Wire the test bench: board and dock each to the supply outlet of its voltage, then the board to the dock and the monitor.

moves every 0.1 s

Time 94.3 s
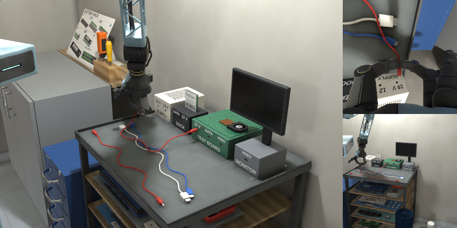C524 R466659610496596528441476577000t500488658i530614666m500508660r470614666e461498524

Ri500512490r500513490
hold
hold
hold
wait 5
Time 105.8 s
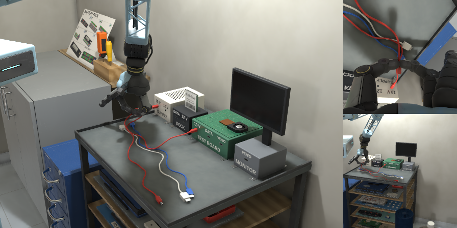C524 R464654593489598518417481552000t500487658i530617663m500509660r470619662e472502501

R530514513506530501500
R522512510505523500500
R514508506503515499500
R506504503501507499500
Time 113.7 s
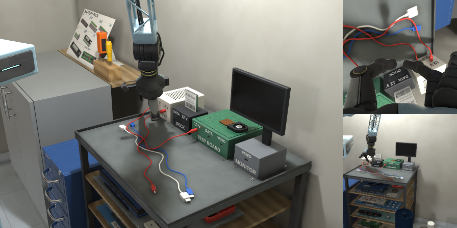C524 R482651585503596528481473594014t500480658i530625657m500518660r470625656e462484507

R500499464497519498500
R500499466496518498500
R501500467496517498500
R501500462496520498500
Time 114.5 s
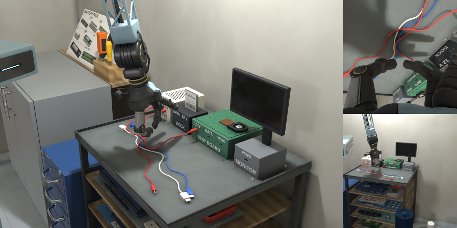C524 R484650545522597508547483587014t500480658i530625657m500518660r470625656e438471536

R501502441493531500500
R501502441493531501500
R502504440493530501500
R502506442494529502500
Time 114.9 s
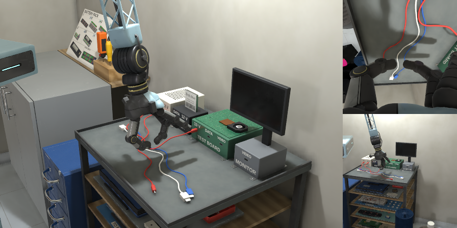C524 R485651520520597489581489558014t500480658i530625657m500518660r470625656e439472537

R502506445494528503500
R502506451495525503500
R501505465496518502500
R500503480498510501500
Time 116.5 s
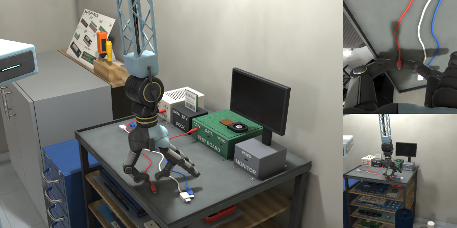C524 R485665496505600495597496522014t500480658i530625657m500518660r470625656e462481501

R500516499506500501500
R500511500
R500506499
R500502500
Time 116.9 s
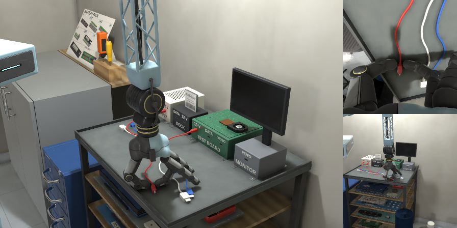C524 R485670496504600500598496522014t500481657i530625657m500518660r470625656e466485493

Rt500500501
hold
Rt500499502
Rt500501501m500498500
R501501502t500503501m500495500
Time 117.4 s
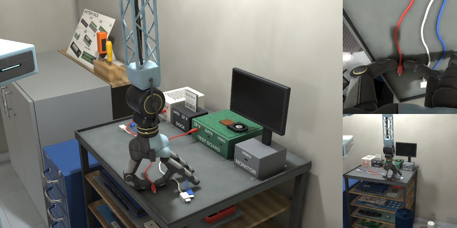C524 R485670496504600501598496522013t500481657i530625657m500517660r470625656e466486493

Rt500504501
R501502502m500495500
Rt500503501m500495500
Rm500495500
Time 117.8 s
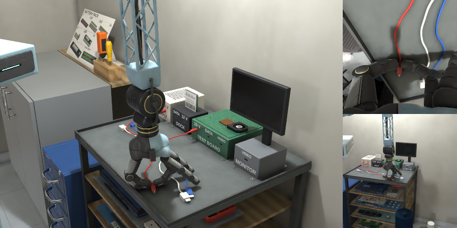C524 R485670496504600501598496522004t500485657i530625657m500512660r470625656e466486493

Rt500504498i500498502m500491495r500497502
Rt500511494i500493506m500481487r500493506
R501501500t500519488i500493506m500471477r500493506
R501498500t500517490i500492506m500473480r500492506
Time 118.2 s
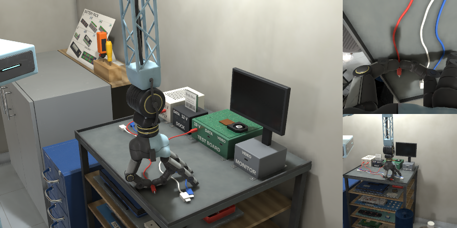C524 R485670496504600501598496522000t500487656i530620661m500508658r470620661e466486493

R500495500t500515491i500492506m500476483r500492506
R500489500t500513493i500492506m500478486r500492506
R500483504500497499500t500510494i500492505m500482489r500492505
R500478511500491499500t500508496i500492505m500486492r500492505
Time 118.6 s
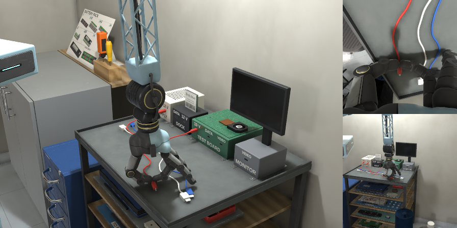C524 R485665497505600501597495523000t500487657i530610668m500508659r470610668e464482493

R501476522499483498500t500506497i500492505m500490494r500492505
R503476533499475497500t500504499i500494503m500493497r500493504
R503478541499470497500t500502499i500500499m500496498r500501500
R503483544500467496500t500503499i500506496m500495498r500506496
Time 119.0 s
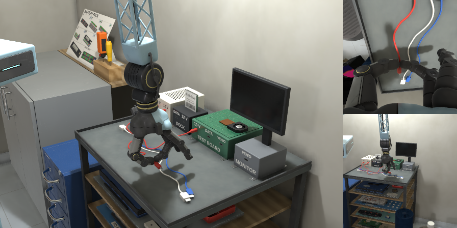C524 R486655510508600502583492555000t500487658i530602672m500508660r470603672e457473501

R504490545500466496500i500510494r500509494
R505495545501466496500i500509495m500495497r500508495
R504498545502466496500t500504498m500494497r500506496
R504500544502466496500i500503498m500493496
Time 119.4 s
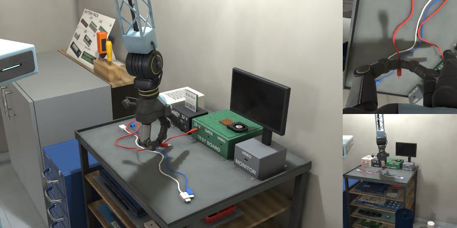C524 R488653530511599509544487589000t500487657i530613666m500508660r470613666e455472507

R504500544503467497500t500505498
R504501544503467497500m500492495
R505503543504466498500t500506497m500491495
R504507545504466498500i500499501m500490494r500499501
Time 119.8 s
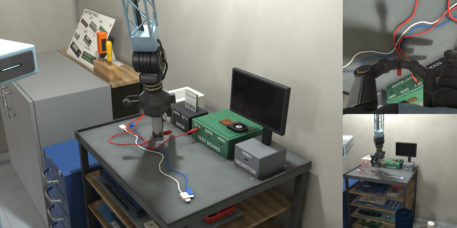C524 R490653550509598518494483598000t500488658i530614665m500508660r470614665e460478501

R506510543505467499500
R505513541505469499500t500507496i500498501m500488493r500498501
R506512534505473500500
R503509525503481500500t500508495i500498501m500487492r500498501
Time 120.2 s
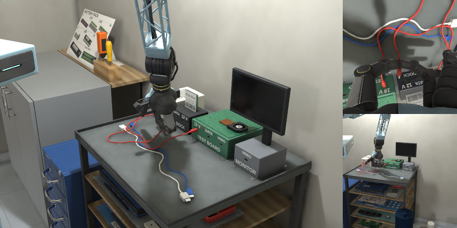C524 R492657566501597525454479586000t500488658i530612667m500508660r470612667e473498485

R502505515502489500500
R500502507502495500500t500509495i500498501m500486491r500499501
R500501501m500485490r500498501
Rt500510494i500496503m500484490r500496503
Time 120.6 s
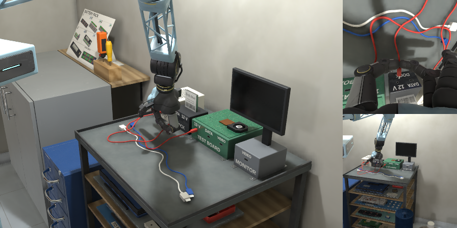C524 R493659572497596527441476577000t500488658i530610668m500508660r470611667e475504481

Ri500493504r500492505
Ri500492505r500492505
Ri500505496r500506496
Ri500518487r500518487
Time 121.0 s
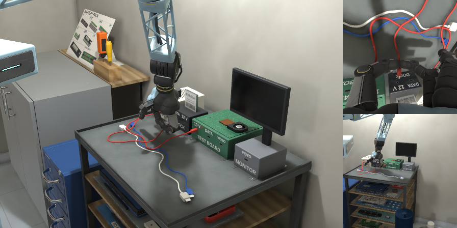C524 R492660572497596527441476577000t500488658i530605671m500507660r470605671e475504481

Rr500518487
Ri500512491r500514489
Ri500507495
Ri500505496
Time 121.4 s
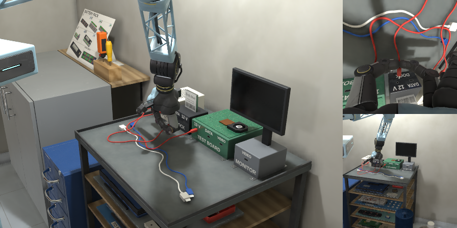C524 R492660572497596527442476578000t500488658i530624658m500507660r470625657e475504481

hold
Rr500501499
hold
hold
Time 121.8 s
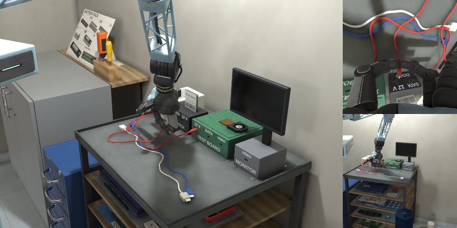C524 R492660572497596527442476578000t500488658i530623658m500507660r470626656e475504481

R501500501498500501500
R503501502496500503500
R506502505494500506500
R509502506492500508500
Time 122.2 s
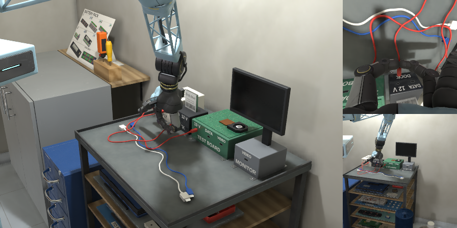C524 R494660573492597522443478579000t500488658i530623658m500507660r470626655e476508481

R510501508492500508500
R510501510494500506500
R509501508497501503500
R506500505
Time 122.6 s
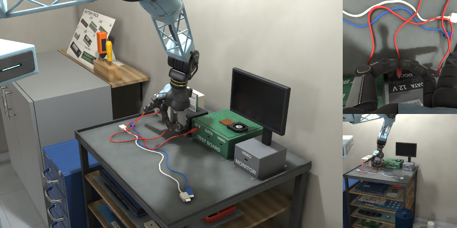C524 R498661576483598514445479581000t500488658i530623658m500507660r470626655e478517485

R504499502
hold
hold
hold
R501500500502499501500
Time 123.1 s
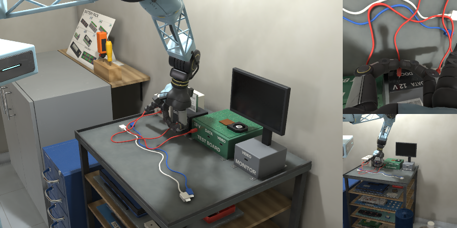C524 R499661577484598514445479581000t500488658i530623658m500507660r470626655e478517486

R504500501504498503500
R506501501504499503500
R505500503503500502500
R505500504502500501500
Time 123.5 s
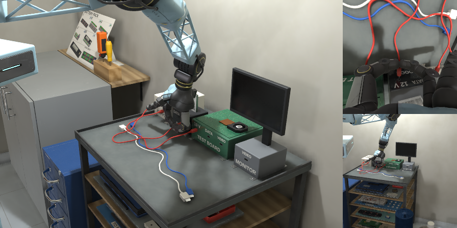C524 R501661577480596518444474579000t500488658i530623658m500507660r470626655e479522482

R504500503
R505499503500499500500
R506497505500499500500
R507496506500498500500
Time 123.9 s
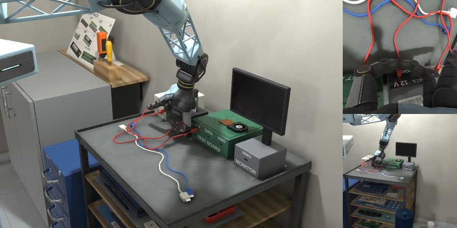C524 R502661578479596518444473578000t500488658i530623658m500507661r470626655e479524482

R508494506
R510493508501498499500i500504496
R511495508
R512497508
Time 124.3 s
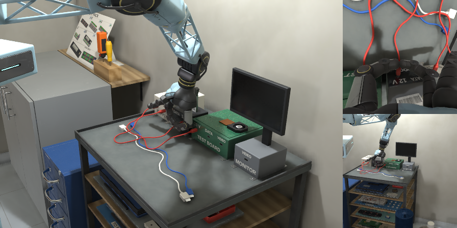C524 R503660579478596518442472577000t500488658i530623658m500507661r470626655e479524483

R511498508
hold
hold
R511498508
R512497509
